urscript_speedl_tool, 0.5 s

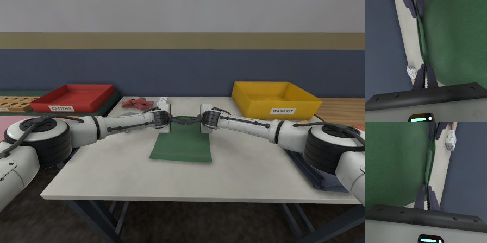R 95 424 628, -8 54 84, 1 -84 54, 8. L -68 424 628, 8 54 84, 0 84 -55, 7. Base. Head 0 36. Camera 448, 0 58 81, 100 0 0

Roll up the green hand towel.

speedl(in_tool([0.001, 0.003, -0.013, 0.08, -0.01, 0.01]), a=5) # right
rq_move(219) # right
speedl(in_tool([0.001, -0.003, -0.012, -0.06, 0.00, -0.01]), a=5) # left
rq_move(211) # left
set_base([0.000, 0.000, 0.000])
set_head([0.00, 0.00])
